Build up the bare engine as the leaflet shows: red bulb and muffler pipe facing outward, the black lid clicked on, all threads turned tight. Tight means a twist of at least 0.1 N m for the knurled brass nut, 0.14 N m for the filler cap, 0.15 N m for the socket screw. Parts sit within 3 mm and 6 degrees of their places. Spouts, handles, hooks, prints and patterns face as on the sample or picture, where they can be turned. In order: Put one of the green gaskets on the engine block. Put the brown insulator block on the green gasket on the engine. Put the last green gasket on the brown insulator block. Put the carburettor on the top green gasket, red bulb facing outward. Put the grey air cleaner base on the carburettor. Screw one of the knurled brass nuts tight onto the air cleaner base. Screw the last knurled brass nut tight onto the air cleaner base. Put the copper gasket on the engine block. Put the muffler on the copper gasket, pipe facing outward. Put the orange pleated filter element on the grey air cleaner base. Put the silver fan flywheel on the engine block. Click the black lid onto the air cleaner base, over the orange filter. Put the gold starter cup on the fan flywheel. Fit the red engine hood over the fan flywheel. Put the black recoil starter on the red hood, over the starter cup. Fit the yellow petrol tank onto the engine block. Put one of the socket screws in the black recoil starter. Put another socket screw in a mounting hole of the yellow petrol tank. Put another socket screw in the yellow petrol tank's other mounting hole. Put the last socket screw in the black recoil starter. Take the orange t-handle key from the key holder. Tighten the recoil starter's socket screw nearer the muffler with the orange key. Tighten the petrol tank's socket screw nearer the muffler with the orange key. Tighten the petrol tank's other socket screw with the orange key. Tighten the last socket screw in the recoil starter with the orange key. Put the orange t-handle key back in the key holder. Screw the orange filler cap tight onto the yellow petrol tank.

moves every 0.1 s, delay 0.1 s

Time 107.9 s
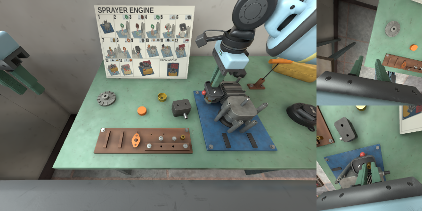C555 R548573325502600500509500600012e611531284 L420553300500600501600500500036e363521253 E500554

R499499501500555501500
R499499501500555500500
R499499501501554500500e501496499
R499499501501554500500
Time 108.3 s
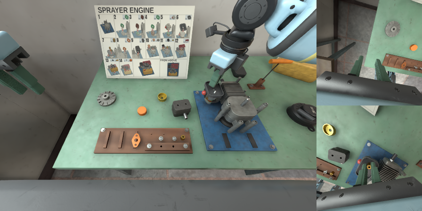C555 R548574325502600499579499561012e611531283 L420553300500600501600500500036e363521253 E500554

R499499501501555501500
R499499501501555501500e501497499
R499499501501555501500
R499499501500554500500e499495500
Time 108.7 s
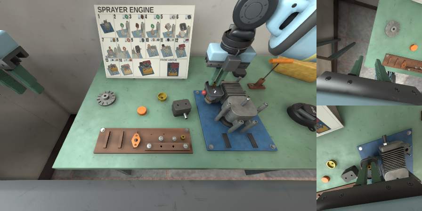C555 R548573325501600500599499484012e611529283 L420553300500600501600500500036e363521253 E500554

R499499501500554500500
R499499501501555501500
R499499501501555501500e501496499
R499499501501555501500
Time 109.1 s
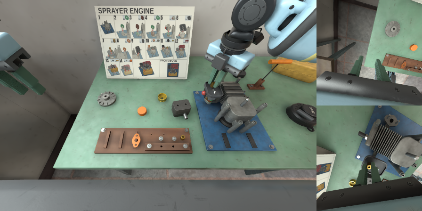C555 R548574325501600500555499416012e611529283 L420554301500600501600500500036e363522253 E500554

R499499501501554500500
R499499501501550500500e500496500 Le500501500
R499499501501532500500
hold
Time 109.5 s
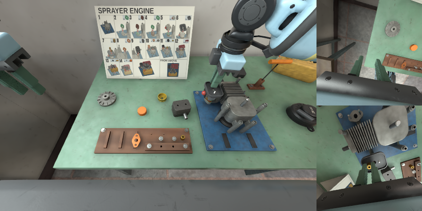C555 R548574325502600500483500401012e612527283 L420554300500600501600500500036e363521252 E500554

hold
R499499501500500501500
hold
hold
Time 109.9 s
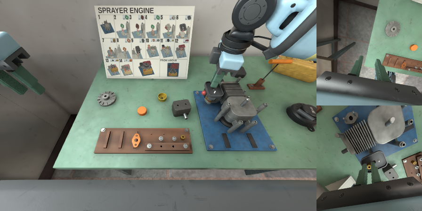C555 R548574325501600499478500402012e612527283 L420554300500600501600500500036e363521253 E500554

R499499501501499500510
R499499501501499500506
R499500500500496500500
R500500500500477500500
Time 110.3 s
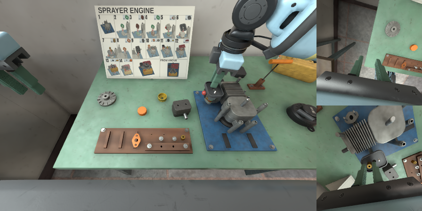C555 R548574325501600500479500402018e612527283 L420554300500600501600500500036e363521252 E500554

R500500500500456500500
R500500500500447500500e500502501
R500500500500446499500
R501500500500446499500
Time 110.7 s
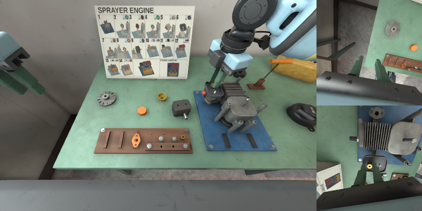C555 R548573325501600500541500409018e612528283 L420554300500600501600500500036e363521252 E500554

R500500500499445500500e499502501
R500501500499445500500
R500500500500445500500
R500500500500445500500e499502501
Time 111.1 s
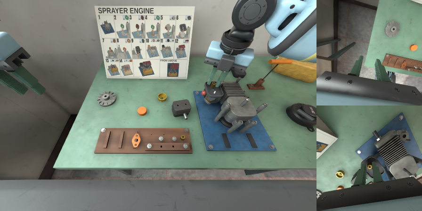C555 R548574326501600500595499469018e612529283 L420554301500600501600500500036e363521253 E500554

R500500500500446499500
R500500500500446499500
R500500500500445500500e500500500
R500500500500445500500
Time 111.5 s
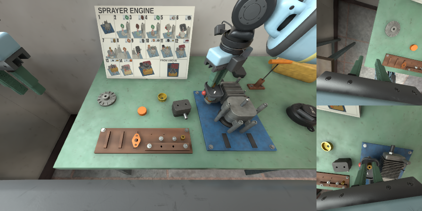C555 R548574326501600500587499548018e611531284 L420554300500600501600500500036e363522252 E500554

R500500500500446500500
R500501500500446499500
R500500500500445499500e499501501
R500500500500445500500
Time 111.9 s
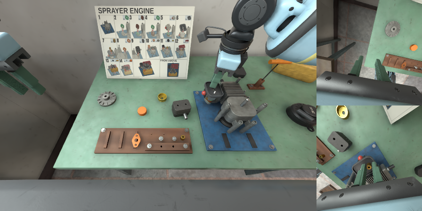C555 R548574326501600500524499597018e611532284 L420554300500600501600500500036e363521252 E500554

R500499500500446500500
R500499500500445500500e500501500
R500501500500445499500
R500501500500446499500
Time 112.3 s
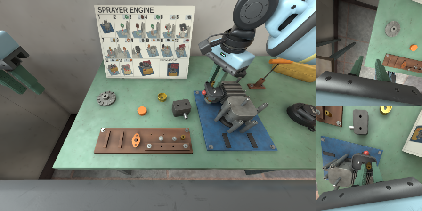C555 R548573325501600500445500583018e611532284 L420553300500600501600500500036e363521252 E500554

R500501500499445499500e500500500
R500499500500445500500
R500499500500446500500
R501501500500446500500
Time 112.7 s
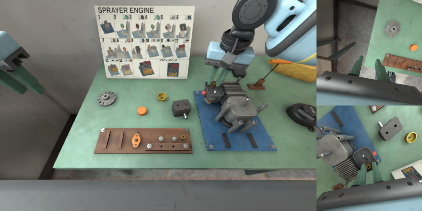C555 R548573325501600500401501516018e611533284 L420554300500600501600500500036e363521252 E500554

R500500500500445500500e500500500
R500500500500445500500
R500500500500449500500
R500500500500469500500
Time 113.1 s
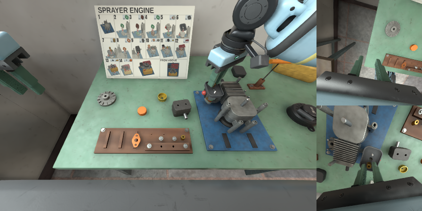C555 R548573326501600500421501439018e611534284 L420554300500600501600500500036e363521252 E500554

R500500500500489500500
hold
R500500500500500500482
hold
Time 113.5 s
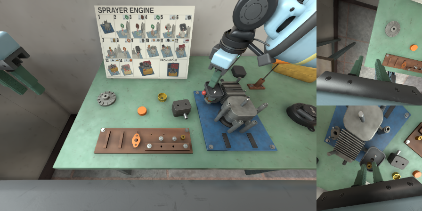C555 R548574326501600500434501425018e611535284 L420554300500600501600500500036e363521252 E500554

hold
hold
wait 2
R500500500500523500500e501496499
R500500500500546500500
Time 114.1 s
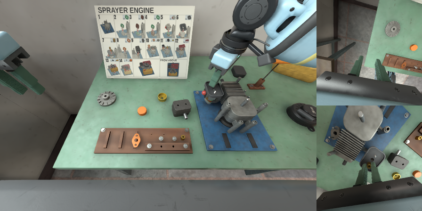C555 R548574326501600500430501428012e611535284 L420554300500600501600500500036e363521252 E500554

R500500500500554500500
R500500500500552500500
R500500500500539500500e500498500
R499500500500525500500
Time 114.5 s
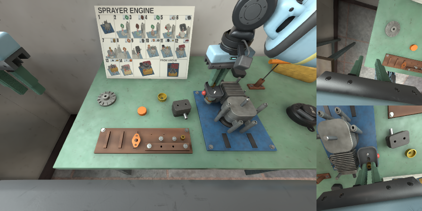C555 R548574326501600500400501496012e611534284 L420554300500600501600500500036e363521252 E500554

R499500500500519500500
R499500500500518500500
R499500500500518500500
R499500500500521500500
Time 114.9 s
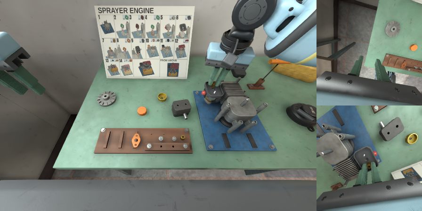C555 R548574326501600500404501526012e611534284 L420554300500600501600500500036e363521252 E500554

R499500500500533501500e501496499
R499500500500546501500
R499500500501553500500
R498500500501555500500e500498500
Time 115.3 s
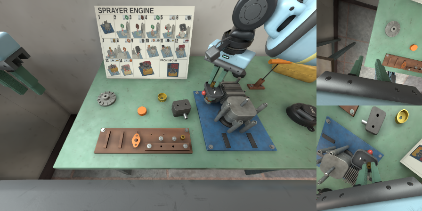C555 R548574326501600500433501574012e611533284 L420554300500600501600500500036e363521253 E500554

R498500500500555501500
R498500500500554501500
R499500501500554500500e501497499
R499500501501555500500
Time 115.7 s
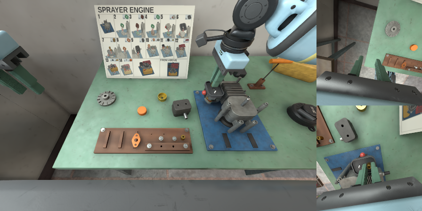C555 R548573325501600500508500600012e611532284 L420553300500600501600500500036e363521252 E500554

R499500501501555501500
R499499501501554501500e501497499
R499499501500554501500
R499499501500555500500
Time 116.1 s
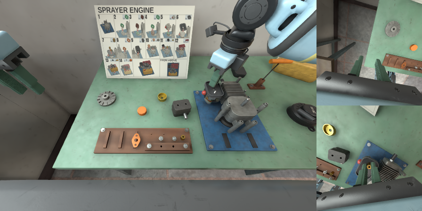C555 R548573325501600500579499562012e611531283 L420553300500600501600500500036e363521252 E500554

R499499501501555500500e501497499
R499499501501555501500
R499499501501555501500e502495498
R499499501500555500500
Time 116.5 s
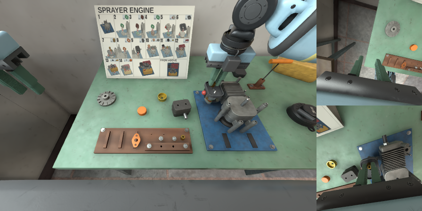C555 R548574325501600500600499494012e611530283 L420553300500600501600500500036e363521253 E500554

R499499501500554500500
R499499501501554501500e500495500
R499499501501555501500
R499499501501555500500
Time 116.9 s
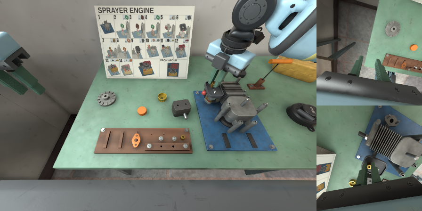C555 R548574325501600500555499416012e611528283 L420554300500600501600500500036e363521253 E500554

R499499501501554500500
R499499501501551500500e501496498
R499499501501532501500
R499499501501511501500
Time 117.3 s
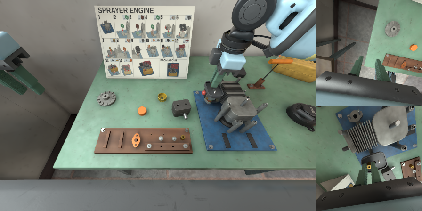C555 R548574325502600499482500402012e612527283 L420554300500600501600500500036e363521253 E500554

hold
hold
R499499501500500500510
R499499501500500500506
hold
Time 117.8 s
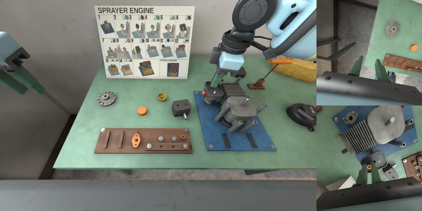C555 R548574325501600499478500403012e612527283 L420554300500600501600500500036e363521253 E500554

hold
R500500500501487500500
R500500500500465500500
R500500500500451500500
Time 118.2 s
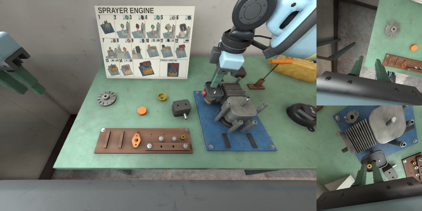C555 R548574326501600500485500401018e612527283 L420554300500600501600500500036e363521252 E500554

R500500500500446500500e501501500
R500500500500445499500
R500500500500445499500
R500500500500445500500e499501501
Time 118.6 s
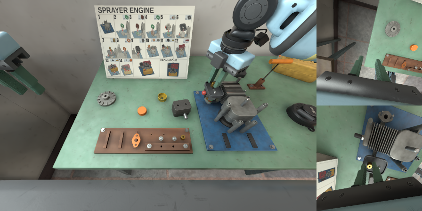C555 R548573325501600500559500419018e612528283 L420554300500600501600500500036e363521252 E500554

R500501500499446500500
R500500500500446499500
R500500500500445500500
R500500500500445500500e500500500
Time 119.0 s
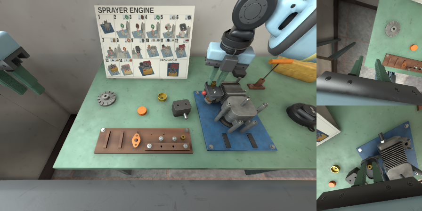C555 R548574325501600500599499488018e611529283 L420554300500600501600500500036e363521252 E500554

R500500500500446499500
R500500500500446499500
R500500500500445500500
R500500500500445500500e499502501
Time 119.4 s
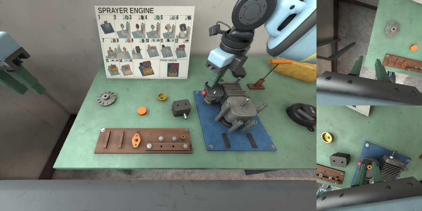C555 R548574326501600500576499565018e611531283 L420554300500600501600500500036e363521253 E500554

R500500500500445499500
R500500500500445499500
R500500500499446500500e500500500
R500500500499446500500
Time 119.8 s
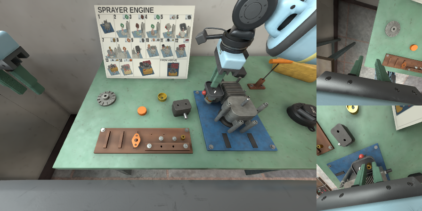C555 R548573325501600500503500600018e611532284 L420553300500600501600500500036e363521252 E500554

R500500500500445500500
R500500500500445500500
R501500500500446500500e500500500
R500500500500446500500
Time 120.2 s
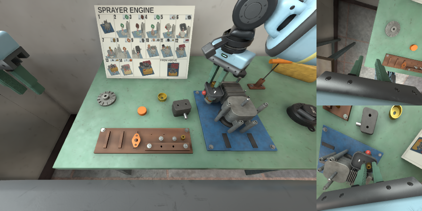C555 R548573325501600500429501571018e611533284 L420553300500600501600500500036e363521252 E500554

R500500500500445500500
R500501500500445500500e500501500
R500500500500445500500
R500500500500445500500
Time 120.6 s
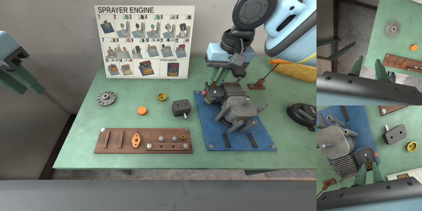C555 R548574326501600500400501496018e611533284 L420554300500600501600500500036e363521252 E500554

R500500500500445500500e500501500
R500500500500458500500
R500501500500480500500
hold
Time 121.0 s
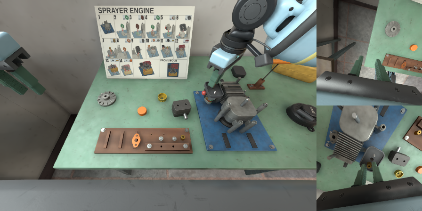C555 R548574326501600500430501429018e611534284 L420554300500600501600500500036e363521252 E500554

hold
R500500500500500500482
hold
hold
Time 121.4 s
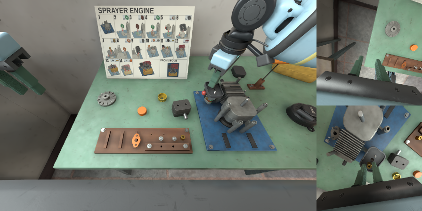C555 R548574326501600500433500425013e611534284 L420554300500600501600500500036e363522252 E500554

hold
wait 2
R500500500501523500500
R500500500501546500500
R500500500500554500500e500497500
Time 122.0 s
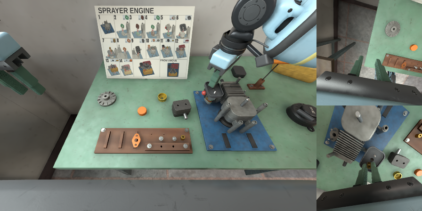C555 R548574326501600500424501435012e611535284 L420554300500600501600500500036e363521252 E500554

R500500500500554500500
R500500499500555500500
R499500499500555500500e501496499
R499500499500555501500
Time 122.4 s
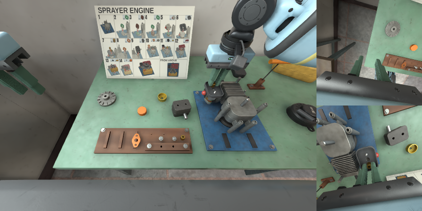C555 R548574326501600500401501511012e611534284 L420554300500600501600500500036e363521252 E500554

R499500499500554501500
R499500500500554500500
R498500500500555500500e500498500
R498500500500555501500
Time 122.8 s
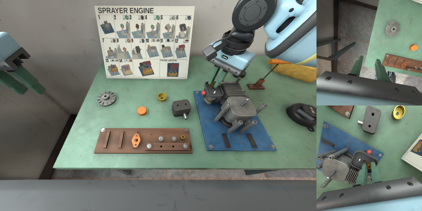C555 R548574325501600500441501580012e611533284 L420554300500600501600500500036e363521253 E500554

R499500501501555501500e501496499
R499500501501554500500
R499500501500555500500
R499500501500555501500e501497499
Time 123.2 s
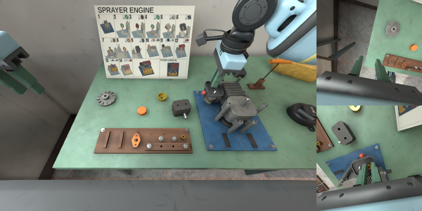C555 R548574325502600500519500598012e611531284 L420553300500600501600500500036e363521253 E500554

R499500501501554501500
R499500501501554500500
R499499501501555500500
R499499501501555501500e501497499
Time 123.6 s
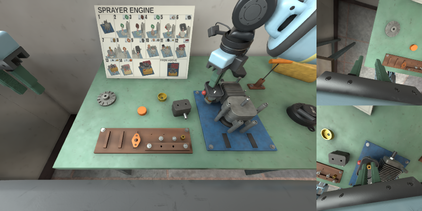C555 R548574325502600500585499553012e611531283 L420553300500600501600500500036e363521253 E500554

R499499501501555501500
R499499501500555501500e501496499
R499499501500555500500
R499499501501555500500
